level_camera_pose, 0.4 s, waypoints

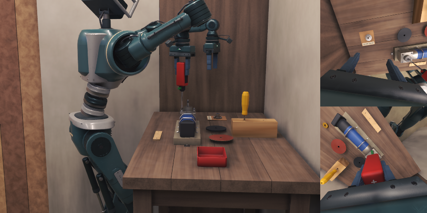R 100 176 1786, 0 100 1, -83 0 56, 42. L 265 170 2002, 1 100 0, -45 0 -89, 78. Base. Camera 448, 0 18 98, 100 0 0
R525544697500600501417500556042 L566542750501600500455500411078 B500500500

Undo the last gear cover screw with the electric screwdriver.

R525548697500600501417500556032 L566543750
